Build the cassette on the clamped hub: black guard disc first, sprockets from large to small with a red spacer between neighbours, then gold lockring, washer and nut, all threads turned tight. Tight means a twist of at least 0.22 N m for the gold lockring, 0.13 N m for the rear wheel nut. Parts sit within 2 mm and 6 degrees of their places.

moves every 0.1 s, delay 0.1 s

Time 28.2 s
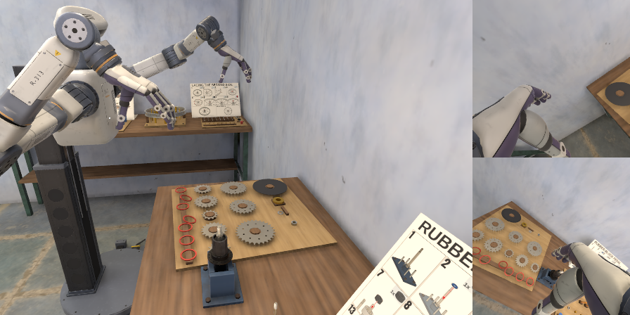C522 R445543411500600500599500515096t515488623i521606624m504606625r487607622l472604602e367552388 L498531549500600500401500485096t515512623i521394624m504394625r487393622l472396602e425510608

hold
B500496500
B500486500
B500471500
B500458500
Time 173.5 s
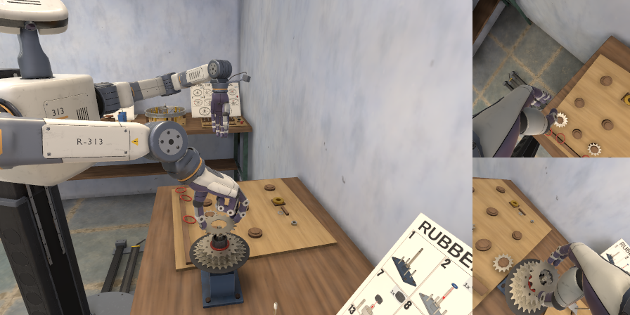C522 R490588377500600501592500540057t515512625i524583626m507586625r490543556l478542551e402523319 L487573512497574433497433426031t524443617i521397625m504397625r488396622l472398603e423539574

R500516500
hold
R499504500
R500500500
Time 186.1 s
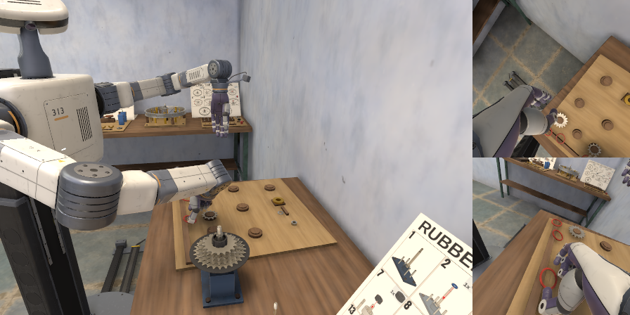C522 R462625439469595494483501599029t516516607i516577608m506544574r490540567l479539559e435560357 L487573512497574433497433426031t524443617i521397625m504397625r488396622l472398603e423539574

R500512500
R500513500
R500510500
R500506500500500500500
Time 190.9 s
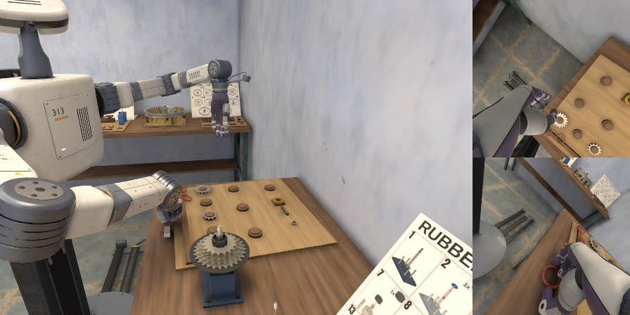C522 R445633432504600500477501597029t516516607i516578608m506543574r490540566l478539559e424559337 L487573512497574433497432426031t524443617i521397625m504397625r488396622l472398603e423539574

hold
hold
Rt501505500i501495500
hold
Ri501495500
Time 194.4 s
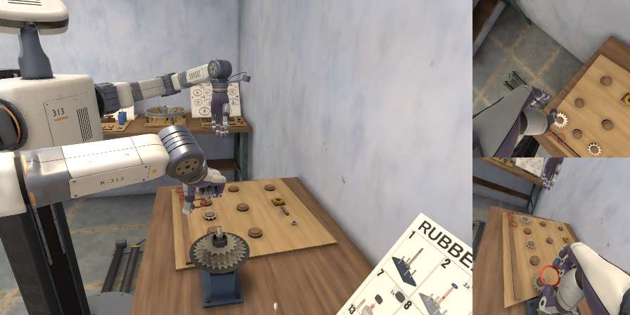C522 R478587392488598514545493589023t516521607i516573608m506544567r490542559l478540553e407539319 L487573512497574433497432426031t524443617i521397625m504397625r488396622l472398603e423539574

R528511468501515504500e502503501
R520522477502515504500e500507500
R511527487502515504500e497507498
R504525493502514504500
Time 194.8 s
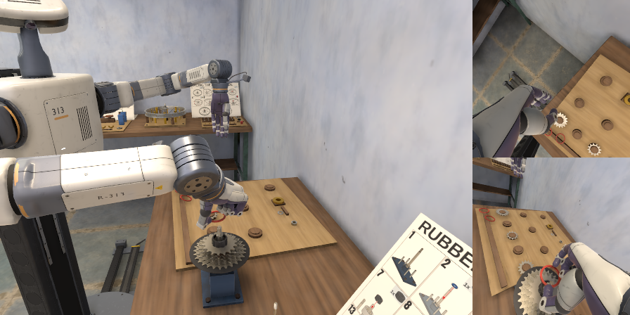C522 R489589379485597519563494577023t516521607i516573608m506544567r490542559l478540553e407540319 L488573512497574433497432426031t524443617i521397625m504397625r488396622l472398603e423538574

R501519498501509502500
R500515500
R500509501
hold
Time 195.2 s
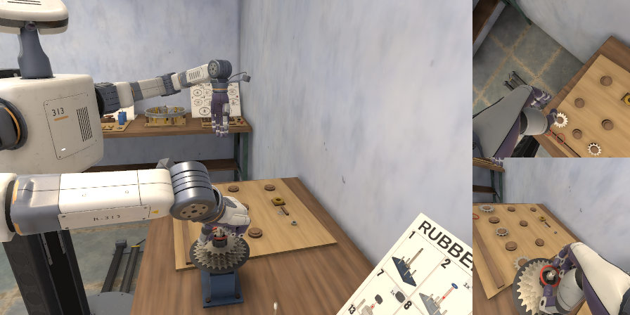C522 R490597377485596523573495568023t516521607i516573608m506544567r490542559l478540553e406543319 L487573512497574433497432426031t524443617i521397625m504397625r488396622l472398603e423539574

hold
R500500500
hold
R500500500499500500500
R500500499499500499500
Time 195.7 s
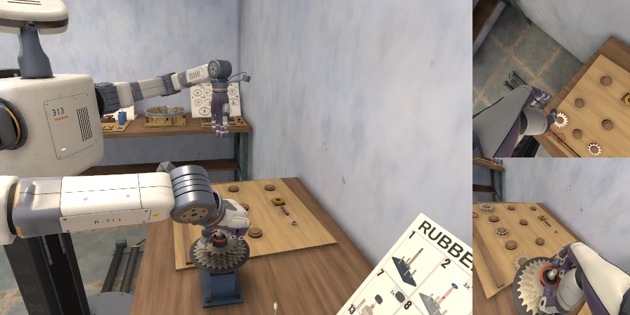C522 R490598378485596523573495568023t516521607i516573608m506544567r490542559l478540553e406543319 L487573512497574433497432426031t524443617i521397625m504397625r488396622l472398603e423539574

R500501499499500498500
R500502499
R500503499
R500504500
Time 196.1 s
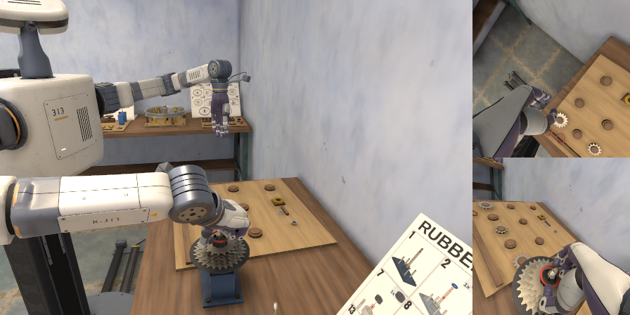C522 R490599377486597522573495568023t516521607i516573608m506544567r490542559l478540553e406543318 L487573512497574433497432426031t524443617i521397625m504397625r488396622l472398603e423539574

R500504500
R500505500
R500505500
R500504500
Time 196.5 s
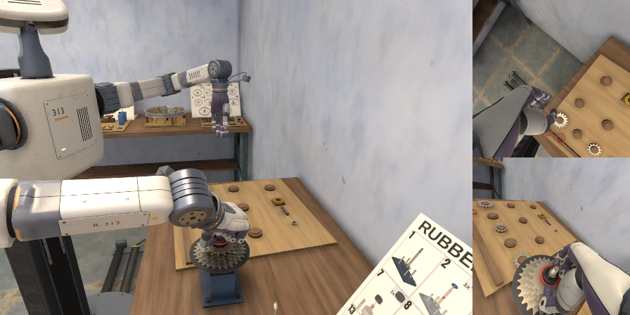C522 R490601377486597522573495568023t516521607i516573608m506544567r490542559l478540553e406544318 L487573512497574433497432426031t524443617i521397625m504397625r488396622l472398603e423539574

R500503500
hold
hold
hold
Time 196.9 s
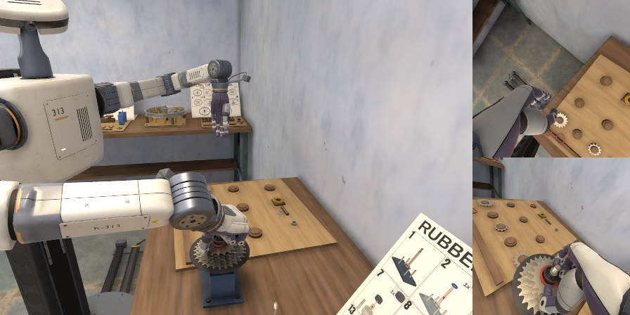C522 R490602377486597522573495568023t516521607i516573608m506544567r490542559l478540553e406545318 L487573512497574433497432426031t524443617i521397625m504397625r488396622l472398603e423539574

Rt500502500i500498499
Rt500499500i500499500
Rt500498500i500502500
Rt499496500i499505500
Rt499496500i499506500
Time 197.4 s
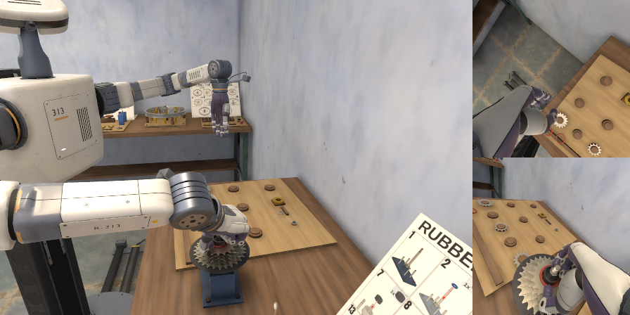C522 R490602377486597522573495568025t516519607i516573608m506544567r490542559l478540553e406545318 L487573512497574433497432426031t524443617i521397625m504397625r488396622l472398603e423539574

Rt500497500m500499503r500500502l500499502
Rm500499505r500501503l500499504
Rm500500506r500500504
R500499500m500500504r500500502l501500504
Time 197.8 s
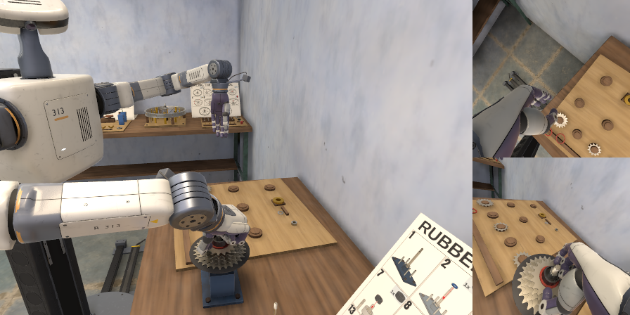C522 R490602377486597522573495568030t516516607i516578608m506543570r490542561l478539556e406545318 L487573512497574433497432426031t524443617i521397625m504397625r488396622l472398603e423539574

R500498500m500500503r500500502l501500502
R500495500r500500502
R500490500l500500501
R500482500r500499501
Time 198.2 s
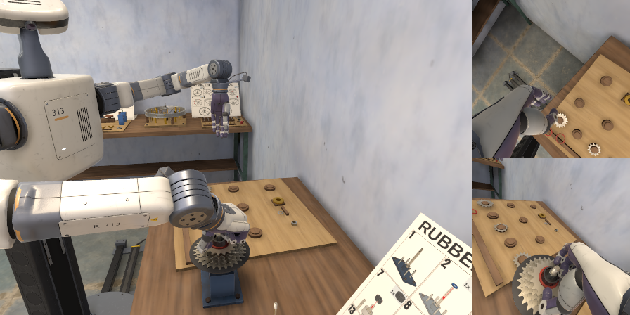C522 R490600377486597522573495568030t516516607i516578608m506543574r490542564l479539559e406544318 L487573512497574433497432426031t524443617i521397625m504397625r488396622l472398603e423539574

R500475500r500499501
R500472500
R500473500r500499501e499484500
R500479500e499486500
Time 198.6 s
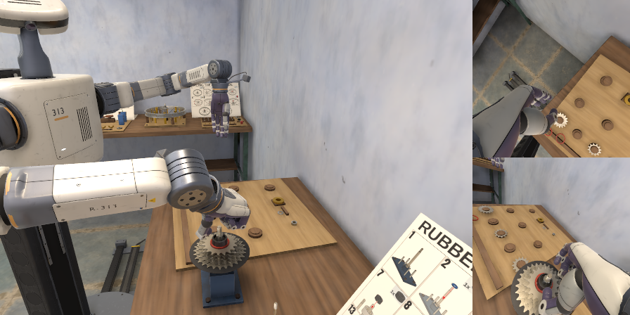C522 R490591377487597522573495568030t516516607i516578608m506543574r490541565l478539559e405541318 L487573512497574433497432426031t524443617i521397625m504397625r488396622l472398603e423539574

R500489501e499493500
Re500500500
R500500500
hold
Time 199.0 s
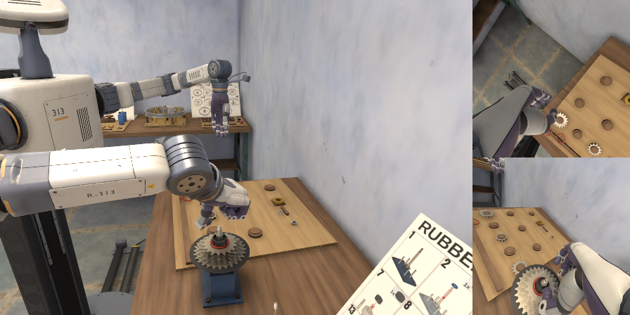C522 R490587377486597522573495568030t516516607i516578608m506543574r490540566l478539559e405538318 L487573512497574433497432426031t524443617i521397625m504397625r488396622l472398603e423539574

hold
Rt501498504i500503505m500500504
Rt503491512i502511514m499505522
Rt499482516i503521516m499527543
Rt498477512i505522510m500552545
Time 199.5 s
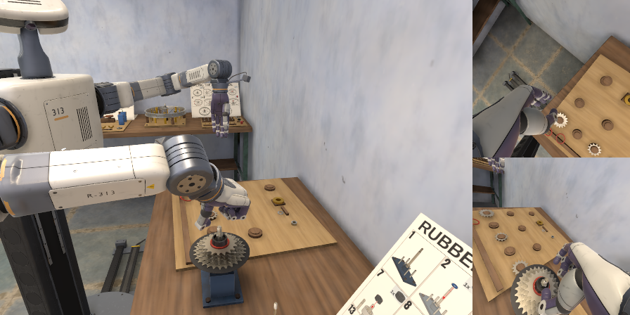C522 R490587377486597522573495568035t517513611i516583614m506543580r490540566l478539559e405538318 L487573512497574433497432426031t524443617i521397625m504397625r488396622l472398603e423539574

Rt499481505i505512504m501553529
Ri505506500m501535509
Rt499495499m501519500
hold
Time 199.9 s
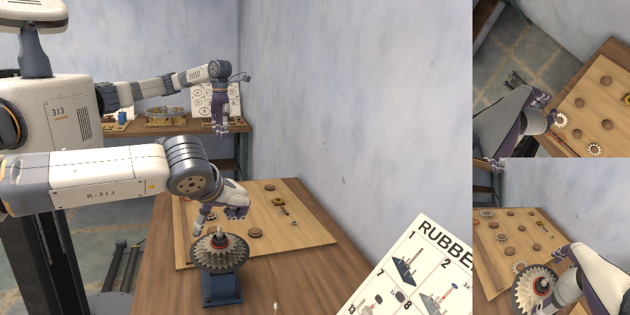C522 R490587377486597522573495568096t517490623i522604625m506597626r490540566l478539559e405538318 L487573512497574433497432426031t524443617i521397625m504397625r488396622l472398603e423539574

hold
hold
hold
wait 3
R498498509499499499500t500514502i500492501m500491500
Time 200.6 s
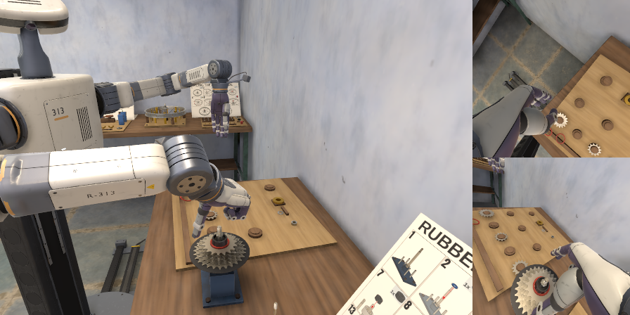C522 R490587377486597522573495568096t515488623i523606624m506606625r490540566l478539559e405538318 L487573512497574433497432426031t524443617i521397625m504397625r488396622l472398603e423539574

R496496520498498498500t500518502i500488501m500487500
R493494534497497498500i500488500m500487500
R490494544497496498500t500511500m500487500
R488496552497496497500t500504500i501492499m500489500e514487512
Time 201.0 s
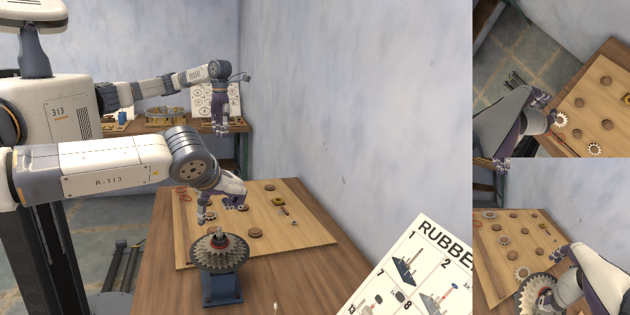C522 R488585386488597519571495570073t515504625i523592626m506593625r490540566l478539559e407537319 L487573512497574433497433426031t524443617i521397625m504397625r488396622l472398603e423539574

R487499556497497497500t500505500i500495500m500495500e518486516
R486502558497497498500i500494500m500496500e521486520
R486506558497497498500t500502500i500499500m500499500e523486524
R487511558498496497500t500505500i500498500m500497500r500500498l501500498e525488528
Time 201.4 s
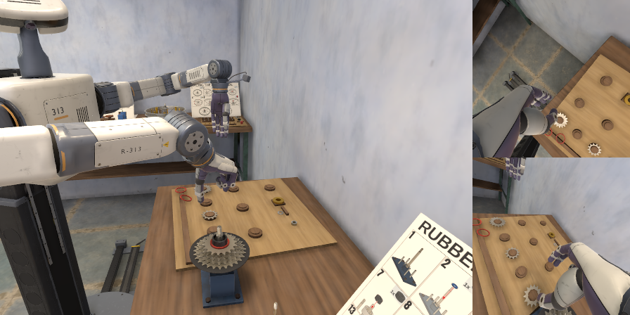C522 R484585409490599514567496574061t515510625i523586625m506585625r490540566l478539559e414532325 L487573512497574433497433426031t524443617i521397625m504397625r488396622l472398603e423539574

R487514557498497497500t500501500m500499500r501500500l501500500
R487517557497497498500t500504500i500496500m500497500r500500498l500500499
R487518556497497497500t500498500i500498500m500501500r500500501l500500501
R487520556498496497500i500499500m500501500
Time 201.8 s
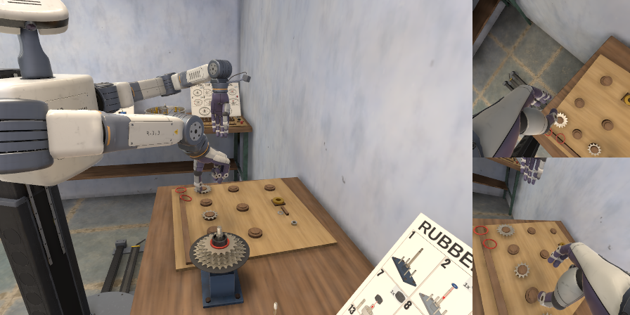C522 R479591431493599509564497577056t515512625i524583625m506582625r490540565l479539559e424527337 L487573512497574433497433426031t524443617i521397625m504397625r488396622l472398603e423539574

R487520556498496497500e525497546
R487520555497497498500
R487519555497497497500
R487521555498497497500
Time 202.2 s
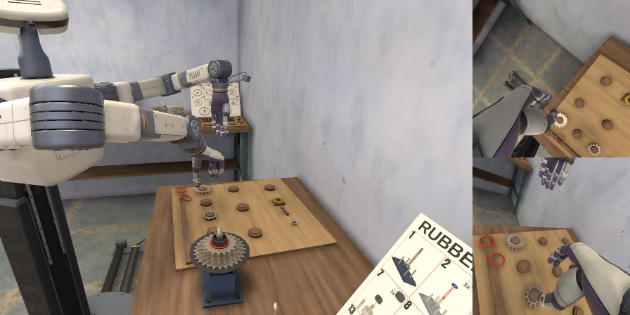C522 R475599454496600505560499580058t515510625i524583625m506584625r490540566l479539559e435526355 L487573512497574433497433426031t524443617i521397625m504397625r488396622l472398603e423539574

R487522555498497497500e515509552
R488524554497497497500e513516554
R489525551497497497500e510531548
R489526546498496497500e507544538
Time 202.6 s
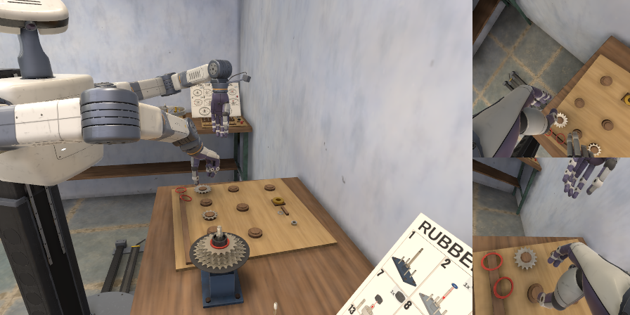C522 R471608475499600501556500583058t515510625i524583625m506584625r490540566l479539559e442530375 L487573512497574433497433426031t524443617i521397625m504397625r488396622l472398603e423539574

R491525537498497497500e502546530
R494521526e499542521
R496517518e498533515
R498510509e498520506
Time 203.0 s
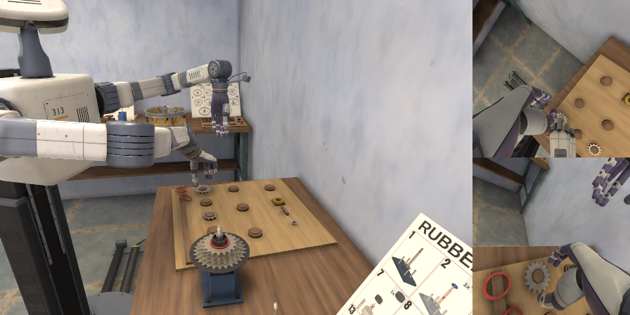C522 R468617489502600498553501585058t515510625i524583625m506584625r490540566l479539559e444547389 L487573512497574433497433426031t524443617i521397625m504397625r488396622l472398603e423539574

hold
hold
hold
hold
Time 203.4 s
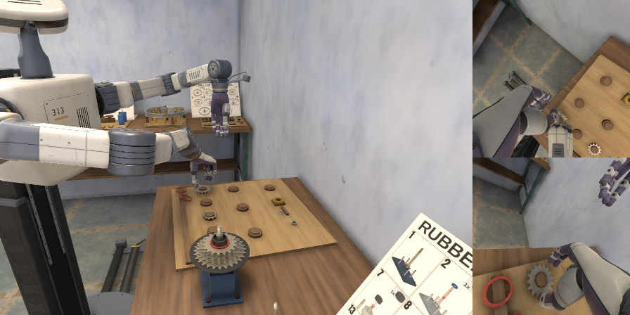C522 R467619491502600498553500585058t515510625i524583625m506584625r490540566l479539559e443552390 L487573512497574433497432426031t524443617i521397625m504397625r488396622l472398603e423539574

R500509500500499500500e498514498
R499516500e496525497
R499517499e495527497
R500510500e496518498
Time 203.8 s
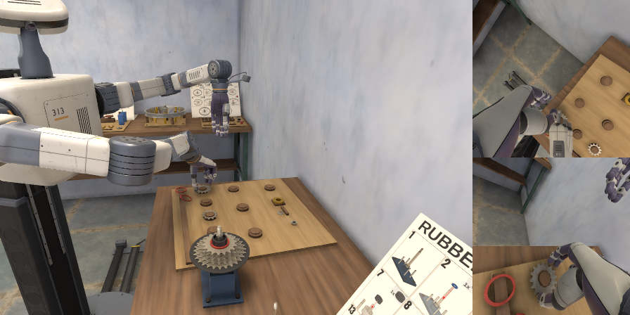C522 R467623491502600498553500585058t515510625i524583625m506584625r490540566l479539559e442557390 L487573512497574433497432426031t524443617i521397625m504397625r488396622l472398603e423539574

R500505500
hold
R500502500
hold
Rm500500501
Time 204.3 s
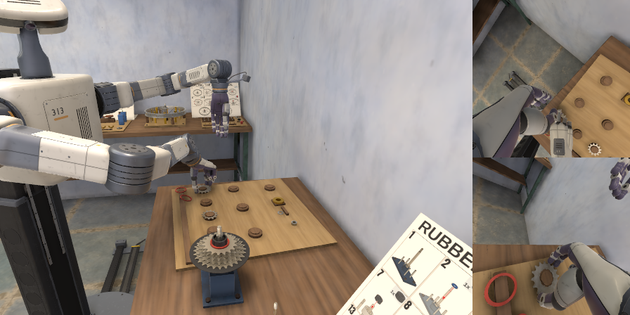C522 R467624491503600499553500585059t515510625i523583625m506584625r490540566l479539559e442562390 L487573512497574433497432426031t524443617i521397625m504397625r488396622l472398603e423539574

Rt500504499i500495500m500495500
hold
Rt500505500i500495500m500495500
Rt500505500m500500501
Rt501505500m500498500
Rt501511499i500496500m500495499r500500497l500500498
Rt502517498i499492499m500492498
Rr500500497l501500497
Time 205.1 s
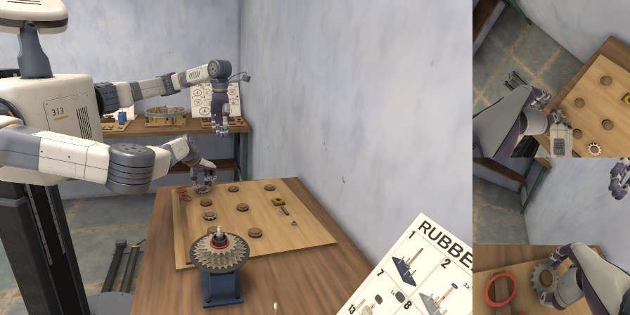C522 R467624491503600499553500585051t515514624i524579625m506581625r490540565l479539558e442562390 L487573512497574433497433426031t524443617i521397625m504397625r488396622l472398603e423539574

Rr500500497
Rr500500497l501501498
Rl501500498
R500501499r500500497l500500498e499505500
R500499499e498508498
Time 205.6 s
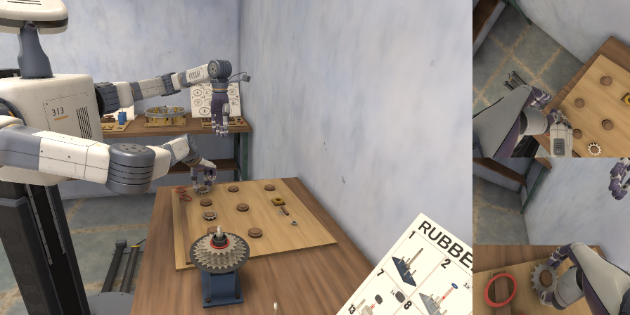C522 R467624491502600499553500585051t514514624i523579625m506581625r490540561l479540555e442562390 L487573512497574433497432426031t524443617i521397625m504397625r488396622l472398603e423539574

R500497499r500501497l500500498e498509498
R500490500e498507498
R500482501e498506498
R500482500r500501499l500501499e499503498
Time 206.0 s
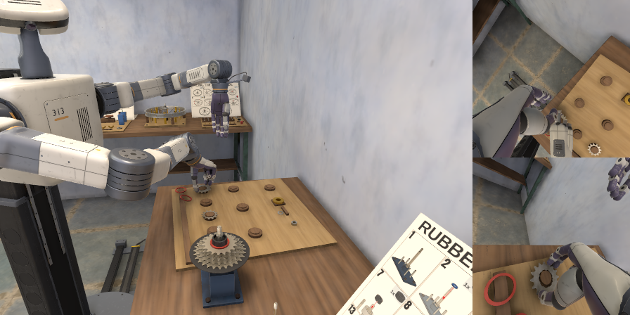C522 R467623491502600498553500585051t515514624i523578625m506581625r490541558l479540553e441565389 L488573512497574433497432426031t524443617i521397625m504397625r488396622l472398603e423539574

R500490500e499503498
hold
Rr499501499l500501499
hold
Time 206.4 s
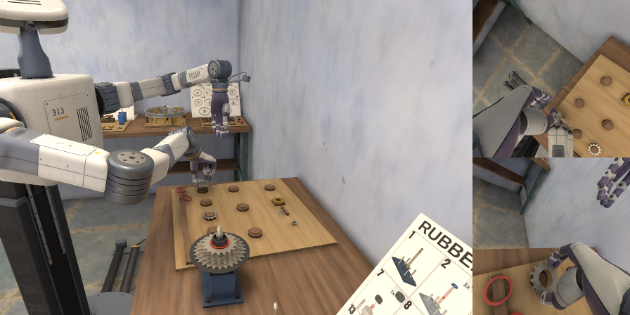C522 R467618491502600499553500585051t515514624i523578625m506581625r490541557l478541552e440566388 L487573512497574433497432426031t524443617i521397625m504397625r488396622l472398603e423539574

R500499498
R502495490
R505491479
R507487469
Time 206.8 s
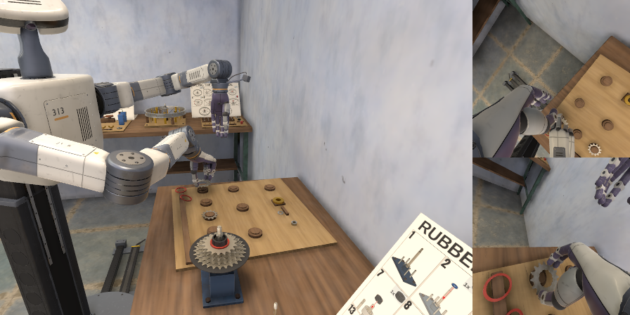C522 R468617488502600498553500585051t515514624i523578625m506581625r490542556l478541551e440566387 L487573512497574432497432426031t524443617i521397625m504397625r488396622l472398603e423539574

R509484461500501500500
R511481455
R511479451500501501500e495485454
R511478449e493483454
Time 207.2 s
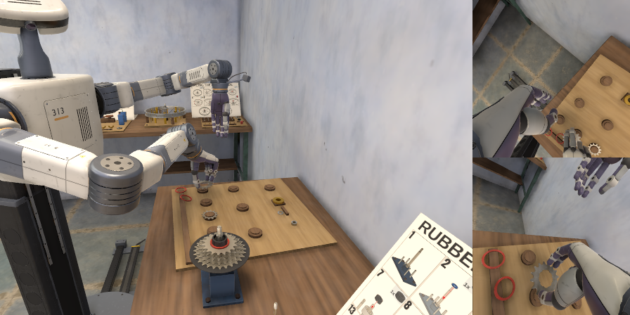C522 R471610472503600499553500585051t515514624i523578625m506581625r490542556l478541551e440563373 L487573512497574432497432426031t524443617i521397625m504397625r488396622l472398603e423539574

R512478449500501500500e490484455
R512479449500501500500e487485456
R512478450e485486459
R512478449500501501500
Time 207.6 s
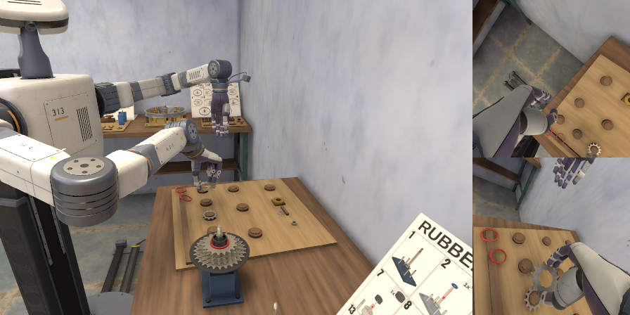C522 R475601452503600499555499584051t515514624i523578625m506581625r490542556l478541551e435556355 L487573512497574432497432426031t524443617i521397625m504397625r488396622l472398603e423539574

R512478449
R512478449
R512478449
R512479449500501500500
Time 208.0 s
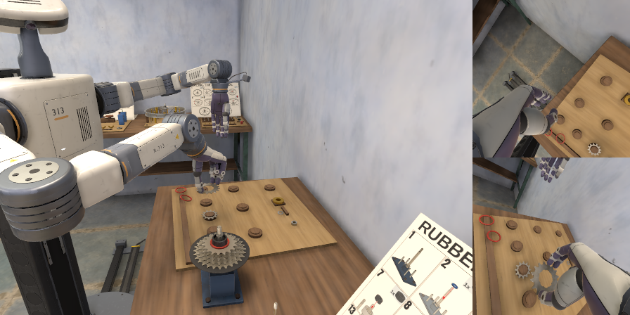C522 R479593431502600499555499583051t515514624i523578625m506581625r490542556l478541551e428552340 L487573512497574432497432426031t524443617i521397625m504397625r488396622l472398603e423539574

R512478449
R512479449e480489476
R512481448499501501500
R512484447
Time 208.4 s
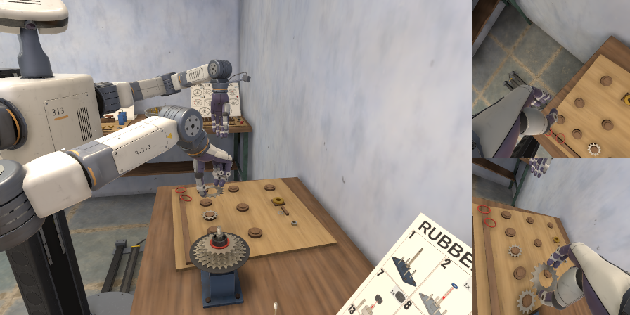C522 R483584411502600499556499583051t515514624i523578625m506581625r490542556l478541551e419549330 L487573512497574432497432426031t524443617i521397625m504397625r488396622l472398603e423539574

R512488447500501500500
R513494446500501500500
R513501446
R511511455500501500500e486502489
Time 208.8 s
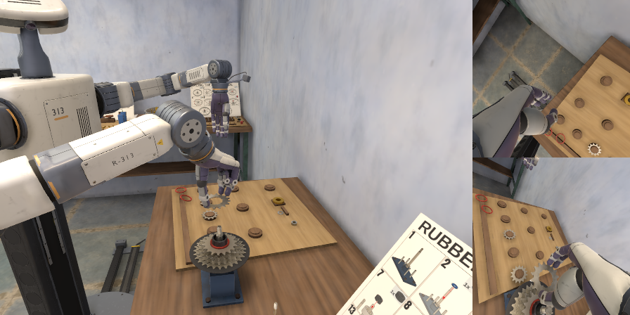C522 R488580389502600499557499582051t515514624i523578625m506581625r490542556l478541551e411547322 L487573512497574432497432426031t524443617i521397625m504397625r488396622l472398603e423539574

R507521468e489505492
R504526482500501500500e493510496
R502525492e497511499
R501521498
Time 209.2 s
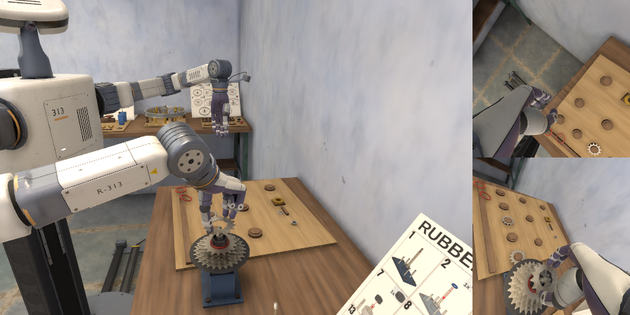C522 R490588378502600500558499581051t515514624i523578625m506581625r490542556l478541551e406550319 L487572512497574433497432426031t524443617i521397625m504397625r488396622l472398603e423539574

R500516500
R500509501
hold
R500500500
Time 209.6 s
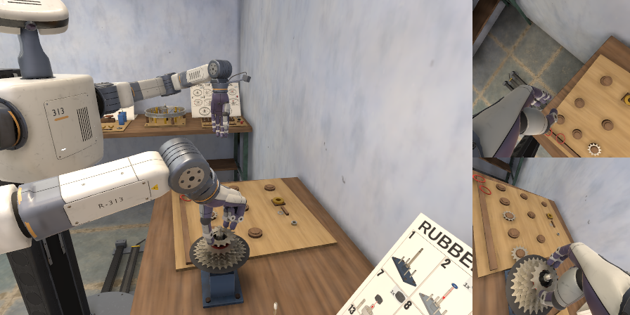C522 R490594377502600500558499581051t515514624i523578625m506581625r490542556l478541551e406553319 L487573512497574433497432426031t524443617i521397625m504397625r488396622l472398603e423539574

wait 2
R500501500500501501500
R500502501
R500503501
hold
R500502500
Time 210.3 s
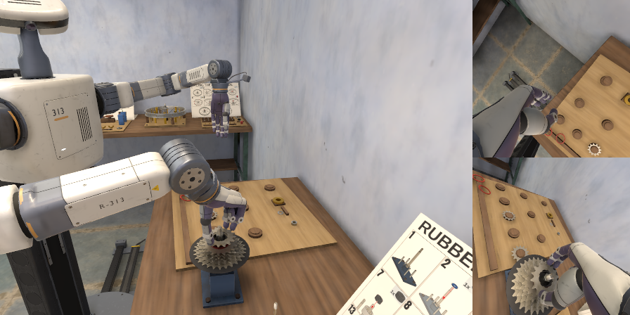C522 R490594378501600500559500581051t515514624i523578625m506581625r490542556l478541551e406553319 L487573512497574433497432426031t524443617i521397625m504397625r488396622l472398603e423539574

R499501500
hold
R500500499
hold
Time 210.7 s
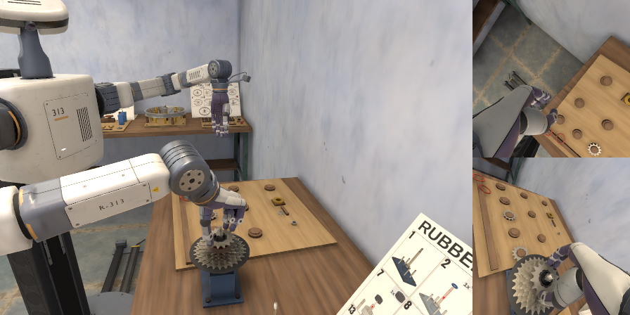C522 R490595378501600500559500581051t515514624i523578625m506581625r490542556l478541551e406553319 L487573512497574433497432426031t524443617i521397625m504397625r488396622l472398603e423539574

R500500500
R500500501
hold
hold
hold
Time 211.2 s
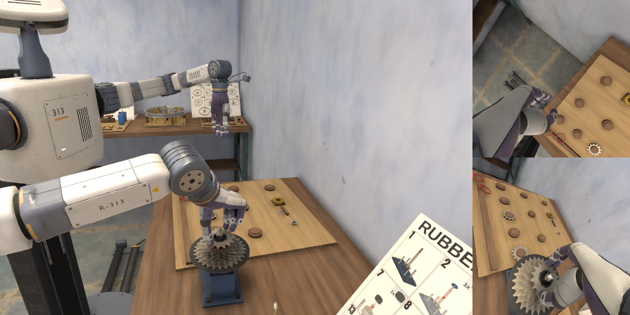C522 R490595378501600500559500581051t515514624i523578625m506581625r490542556l478541551e406553319 L487573512497574433497432426031t524443617i521397625m504397625r488396622l472398603e423539574

R500503500
R500505500
R500506500
R500505500
hold
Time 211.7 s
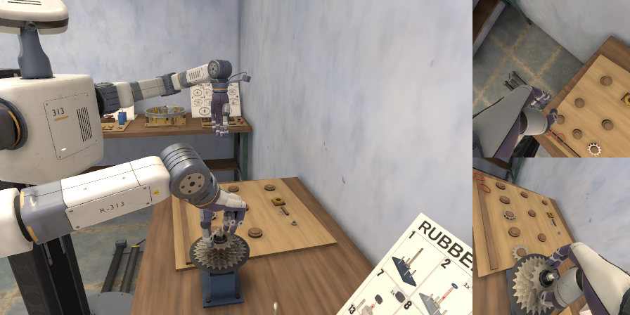C522 R490596378501600500559500581051t515514624i523578625m506581625r490542556l478541551e406554319 L487573512497574433497432426031t524443617i521397625m504397625r488396622l472398603e423539574

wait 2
Ri500493499r500501500
Rt501511499i500496500m500495499r500500501l500500501
Rt501501500i500502500m500501500r500499504l501498503
Rt500495500i500507500m500504500r500499506l501498507
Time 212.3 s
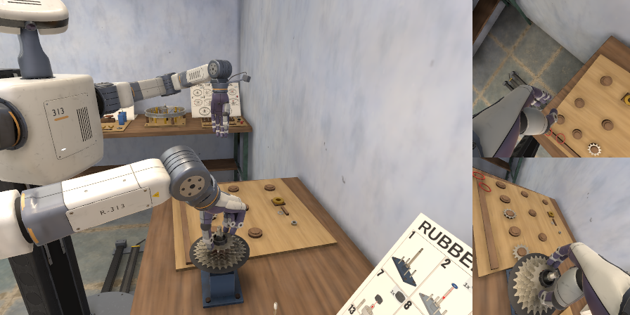C522 R490597378501600500559500581051t515514624i524578625m506581625r490542556l478541551e406554319 L487573512497574433497432426031t524443617i521397625m504397625r488396622l472398603e423539574

Rt500493500i500507500m500504500r500499505
Rt500493500m500504500
Rr500500502l500500502
Rt500499500r500500502
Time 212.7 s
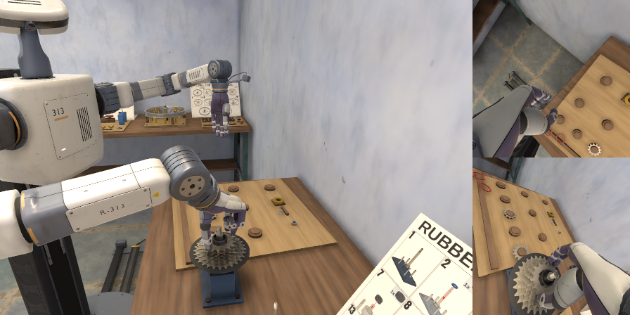C522 R490597378501600500559500581062t515508625i524585625m506586625r490541563l479539558e406554319 L487573512497574433497432426031t524443617i521397625m504397625r488396622l472398603e423539574

Rr500500502l500500501
R500499500r500500502
R500497500
R500492500r500499501
R500486500r500499501
